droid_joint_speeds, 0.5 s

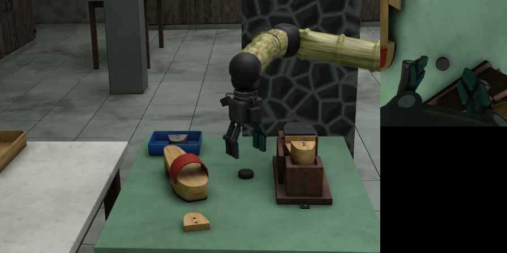R joints 99 27 88 99 -82 -93 -46, 729 10 85, -1 -2 -100, -89 -45 2, 78. Torso joints 461. Camera 930 1662 704, -3 -95 -31, -100 4 -3

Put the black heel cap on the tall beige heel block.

[-0.04, 0.00, -0.02, 0.00, -0.04, 0.03, -0.17, 0.31, 0.001]
